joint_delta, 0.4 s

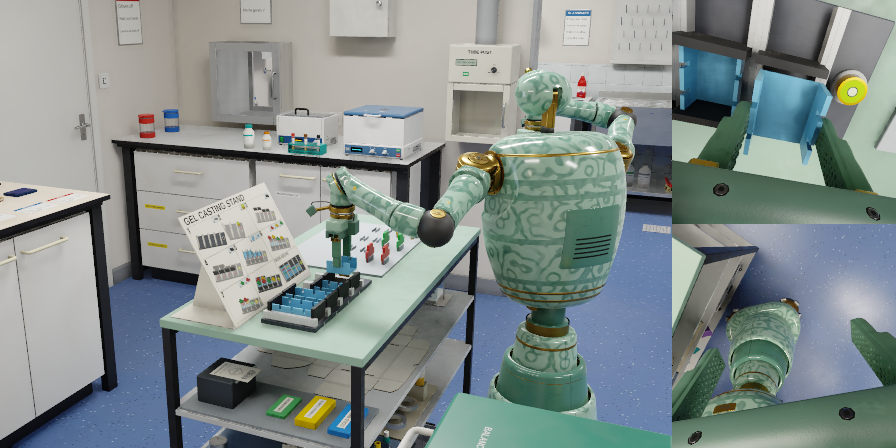R joints 119 51 -90 115 -113 123 -156, 409 -216 237, 0 0 -100, 0 -100 0, 110. L joints 118 138 -93 113 130 -134 67, 108 620 96, 0 0 -100, 68 -73 0, 55. Torso joints 329. Base. Camera -1635 1361 741, 89 -37 -28, -38 -92 0

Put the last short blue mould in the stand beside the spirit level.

L514504487495485506488495 B500500500
